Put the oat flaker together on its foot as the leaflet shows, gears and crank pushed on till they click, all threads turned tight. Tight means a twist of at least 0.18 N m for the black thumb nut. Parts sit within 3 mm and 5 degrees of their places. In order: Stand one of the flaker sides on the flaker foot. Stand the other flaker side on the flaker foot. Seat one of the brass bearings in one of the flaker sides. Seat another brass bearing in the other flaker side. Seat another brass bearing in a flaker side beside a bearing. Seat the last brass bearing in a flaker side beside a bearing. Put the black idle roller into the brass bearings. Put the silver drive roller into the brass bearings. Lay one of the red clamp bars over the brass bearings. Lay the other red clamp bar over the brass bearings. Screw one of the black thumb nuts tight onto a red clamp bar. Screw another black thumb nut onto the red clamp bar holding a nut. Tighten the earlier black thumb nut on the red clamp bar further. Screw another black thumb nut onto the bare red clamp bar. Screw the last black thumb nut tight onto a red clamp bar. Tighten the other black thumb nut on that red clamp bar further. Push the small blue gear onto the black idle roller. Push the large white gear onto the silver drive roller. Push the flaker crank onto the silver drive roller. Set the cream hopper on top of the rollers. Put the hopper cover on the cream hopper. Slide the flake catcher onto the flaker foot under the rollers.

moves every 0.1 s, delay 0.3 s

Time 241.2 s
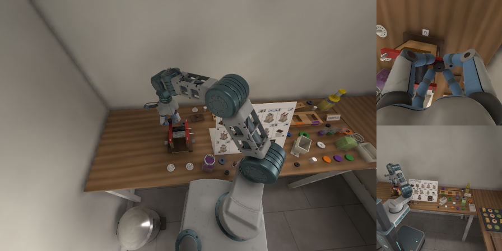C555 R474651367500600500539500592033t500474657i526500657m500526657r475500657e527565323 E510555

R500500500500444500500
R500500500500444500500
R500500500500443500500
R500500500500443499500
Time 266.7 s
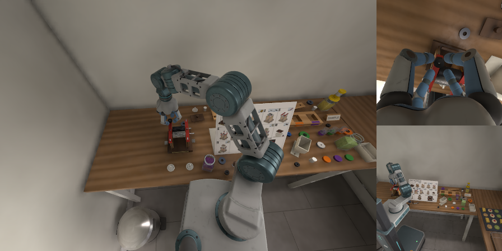C555 R474647366500600500593500462036t500472657i527500657m500528657r472500657e528562322 E510555

R552488486500482500500
R553490485500482500500
R553490484499482499500
R554490484499481499500
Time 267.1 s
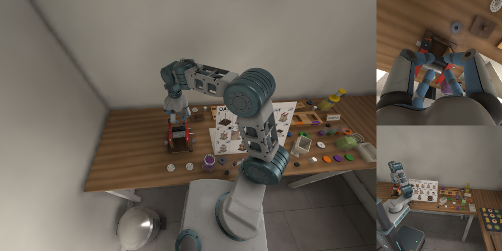C555 R488639363500600500598500478036t500472657i527500657m500528657r472500657e540556315 E510555

R554490485499481499500
R554490485499481500500
R553490485500481500500
R553490485500482499500
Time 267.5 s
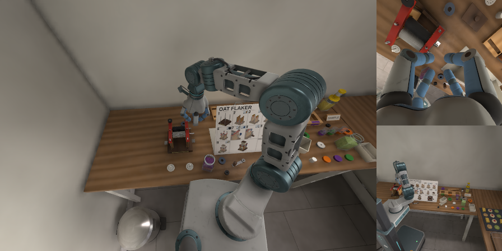C555 R511635356500600501600500506036t500472657i527500657m500528657r472500657e557550304 E510555

R554490485499482499500
R554491485499481499500
R554491485500481499500
R554493485500481499500
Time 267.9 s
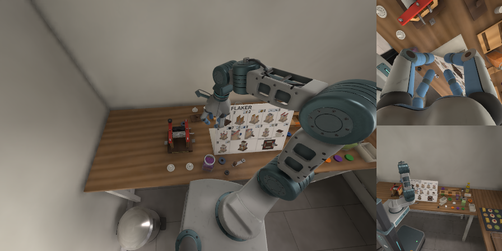C555 R534631350499600501594500533036t500472657i527500657m500528657r472500657e572546291 E510555

R553497485499481499500
R553503485499481499500
R552509486500481500500
R550516486500481500500
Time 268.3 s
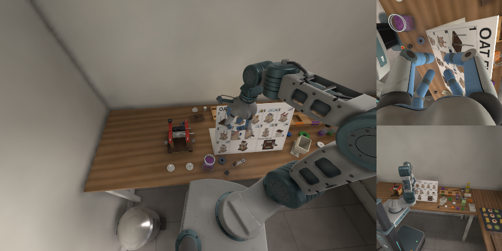C555 R557627343500600501582500558036t500472657i527500657m500528657r472500657e581545277 E510555

R549522486500481499500
R548525487500482499500
R547527487500482499500e509502499
R547527486500481499500
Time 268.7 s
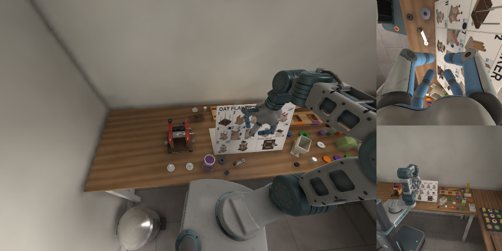C555 R579631337499600500562500578036t500472657i527500657m500528657r472500657e585545268 E510555

R548527486500480499500
R548527487500481499500
R547527487500481499500
R547526486500481499500
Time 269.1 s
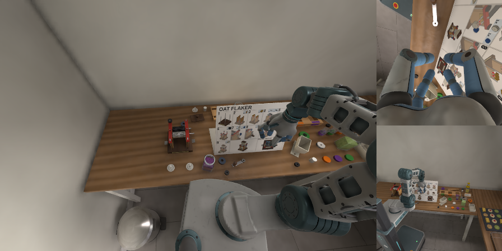C555 R600642331499600500539500592036t500472657i527500657m500528657r472500657e588546267 E510555

R548526487500481499500
R548527487500481500500
R548527487501481500500
R547527487501481499500
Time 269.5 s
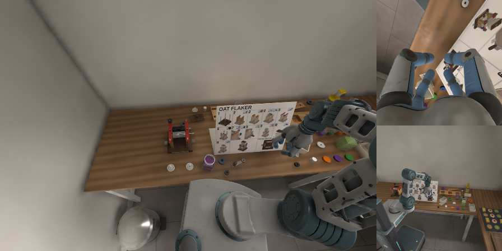C555 R620654325500600500511500599036t500472657i527500657m500528657r472500657e595548271 E510555

R546527488500482499500e529520506
R539528490500485499500
R530528491500488499500
R518523496500492499500
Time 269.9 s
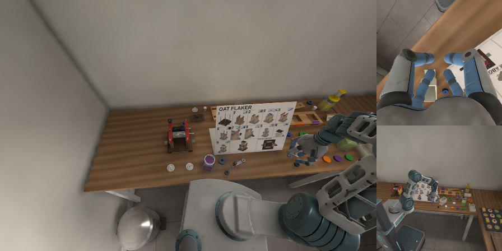C555 R640665319499600500484500599036t500472657i527500657m500528657r472500657e607554276 E510555

R508516499
R502508501
hold
R499500500
